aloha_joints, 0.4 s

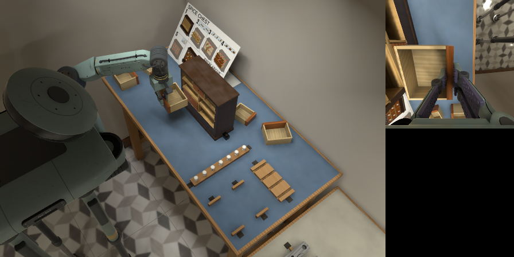R joints -90 112 66 116 -120 -100 -117, 569 161 176, 0 1 -100, -99 12 0, 12. Torso joints 598. Base. Camera 98 -714 1339, 34 47 -82, 81 -59 0
[-1.565, 1.947, 1.159, 2.029, -2.090, -1.747, -2.038, 0.10, 0.598, 0.000, 0.000, 0.000]

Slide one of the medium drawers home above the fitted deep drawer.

[-1.457, 1.952, 1.186, 1.956, -2.075, -1.758, -2.180, 0.00, 0.599, 0.000, 0.000, 0.000]
